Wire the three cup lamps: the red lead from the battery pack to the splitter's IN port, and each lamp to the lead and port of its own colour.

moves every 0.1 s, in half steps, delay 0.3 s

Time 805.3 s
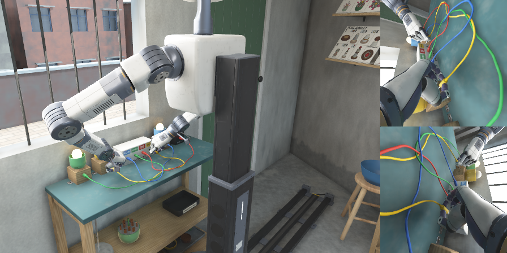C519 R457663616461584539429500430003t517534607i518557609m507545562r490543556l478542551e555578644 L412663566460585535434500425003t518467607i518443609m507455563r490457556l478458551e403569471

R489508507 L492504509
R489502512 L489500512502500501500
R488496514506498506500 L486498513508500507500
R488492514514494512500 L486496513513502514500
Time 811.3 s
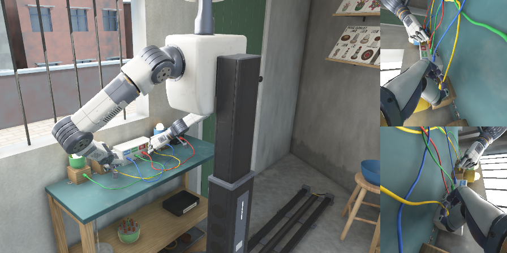C519 R452664620450574545433500426000t518537605i519552606m506545562r490543556l478542551e557584639 L407664571449574545434500425000t518463605i519448607m507455562r490458556l478458551e412579467

Lt501491496i502509495
Lt501489494i502511493
Lt502488493i503512492
Lt501489494i502511493
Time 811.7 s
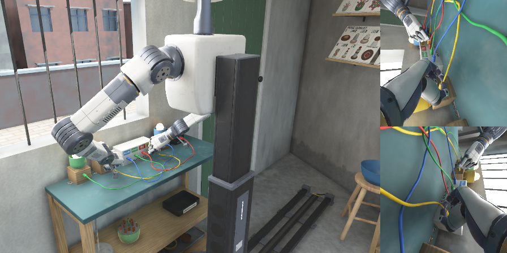C519 R452664620450573545433500426000t518538606i519552607m506545562r490543556l478542551e558585638 L407664570449573545434500425000t517463606i519448608m507455562r490457556l478458551e412579466

hold
Lt502487492i503513491
Rt502514492i503487491m500500501r500500501 Lt502489494i502511493m500500501r500501501l501501501
Rt501505497i501498497m500500504r500498503l500500502 Lt501497497i500501496m500501505r500502504l500500503
Rt500495501i499510500m500499509r500498505l501497505 Lt500505500i499490499m499500507r500503508l501502507
Rt499492500i498514501m500499507r500498508l501498504 Lt500509500i498486499m499501507r500502506l501502505
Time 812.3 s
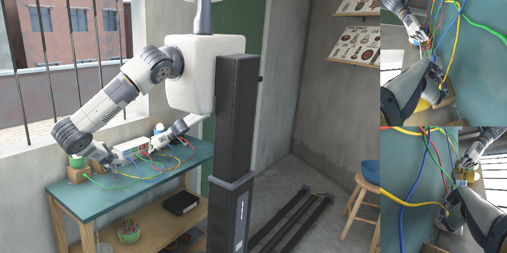C519 R452664620450574545433500426000t518537606i519552607m506545562r490543556l478542551e558584638 L407664570449573545434500425000t517463606i520448608m507455562r490457555l478458550e412579466

Rt499488502i497515501m500500506r500499507l500499503 Lt500509500i498486500
Ri498508500m500500502l500500502 Lt500507501i499492501m500500502r500500502l500500502
Rt500496501i500502500m500500504 Lt500503501i500498501m500500502r500500502l500500502
Ri500499500r500500501l500500502 Lm500500504r500500502
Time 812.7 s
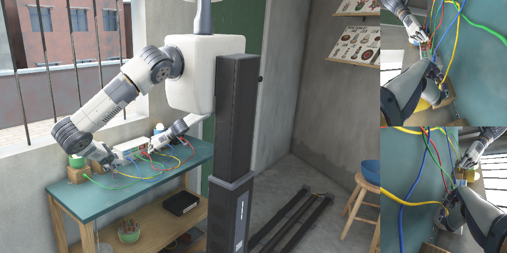C519 R452664620450573546433500426003t518534606i519560607m506544570r490541561l479540555e558584639 L408664570449574545434500425004t517467606i518440607m506456569r490460562l478460556e412578465

Rm500500502 Li500501500r500500502l500500501
Rl500500502 Lr500500502l500500501
R506488494 L505488496
R514464487 L514464487
